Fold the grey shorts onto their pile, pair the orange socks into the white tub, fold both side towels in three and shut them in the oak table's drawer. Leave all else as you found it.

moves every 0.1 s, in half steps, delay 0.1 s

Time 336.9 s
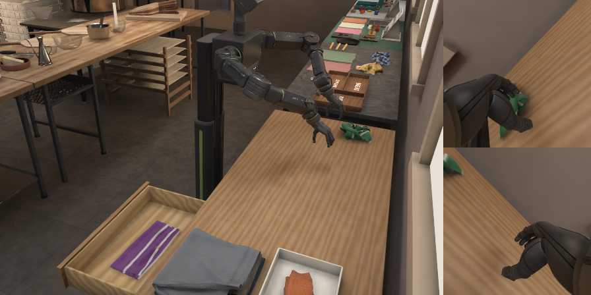C529 R622717651500600500593500463055t513505604i518573606m503573605r489573602l477575592e537641629 L657717725500600500413500550055t513494605i518427606m503427605r490427602l477425592e630640805

B513522500
B511519500
B509515500
B507511500
B504507500
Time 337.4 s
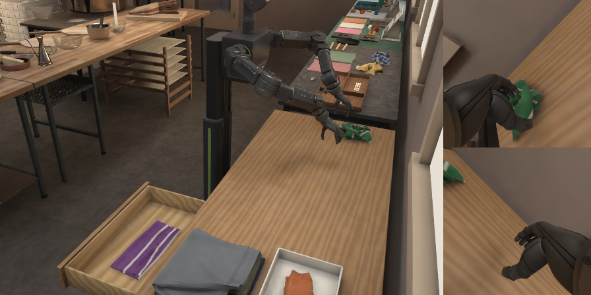C529 R633717658500600500593500463055t513505604i518573606m503573605r489573602l477575592e548641636 L668717732500600500413500550055t513494605i518427606m503427605r490427602l477425592e641640812

hold
hold
hold
L507504524499492498500t500496500i500503500m500505500r500505500l500504500
L519510552498484497500
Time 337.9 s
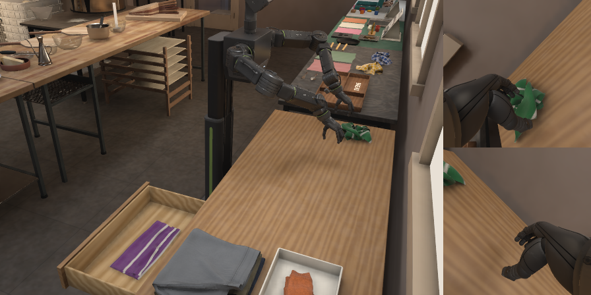C529 R634717659500600500593500463055t513505604i518573606m503573605r489573602l477575592e550641638 L669717733500600500413500550055t513494605i518427606m503427605r490427602l477425592e643640813

L528516573498476494500t500496500i500503500m500505500l500503500
L530516579498476494500t500501500i500500499m500501500
L527516578498476494500t500493499i500503499m500502499l500501500e488510542
L527518574498476494500t500499500i500502500m500501500e488506540
L523534562498476494500t500495500i500503501m500502500
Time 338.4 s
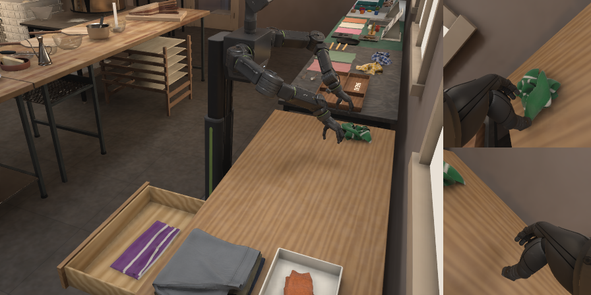C529 R634717659500600500593500463055t513505604i518573606m503573605r489573602l477575592e550641638 L675720746503600499407504536046t513490605i518430605m503432605r490432602l477430592e641642823

L523552547498478494500t500501500i500501500m500499500
L522564539498480494500m500499500
L518566534498482494500m500499500
L511546524499486496500
hold
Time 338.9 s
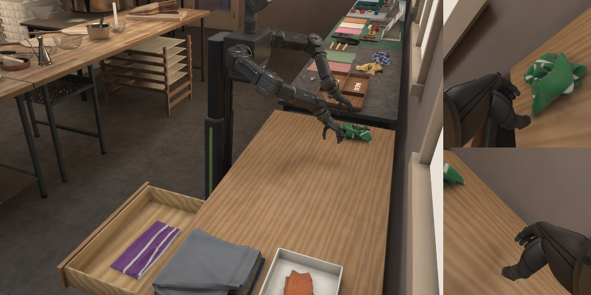C529 R634717659500600500593500463055t513505604i518573606m503573605r489573602l477575592e550641638 L681731757508600498402508520043t513488604i517433605m503432605r490432602l477430592e639649826

hold
hold
hold
hold
L502514496501500504500
L509528492503500508500
